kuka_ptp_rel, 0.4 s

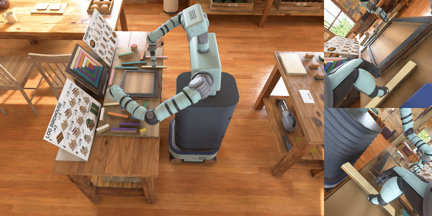R joints 26 82 -33 119 126 -67 -44, 359 -268 843, 0 0 -100, -1 100 0, 33, tips 13 17 104, 18 62 105, 4 63 105. L joints 65 39 -48 75 114 -81 -24, 564 92 858, 0 2 -100, -11 99 2, 34, tips 12 -16 104, 18 -62 105, 4 -63 106. Torso joints 219. Base. Camera 256 1052 2048, 2 -60 -80, -100 -3 -1

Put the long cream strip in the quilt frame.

R: PTP_REL {A1 0.02, A2 -0.01, A3 -0.02, A4 0.03, A5 -0.04, A6 0.01, A7 0.05}
R: GRIP(33.7)
L: PTP_REL {A1 -0.34, A2 -1.66, A3 1.26, A4 -6.26, A5 0.84, A6 0.33, A7 -5.17}
L: GRIP(34.3)
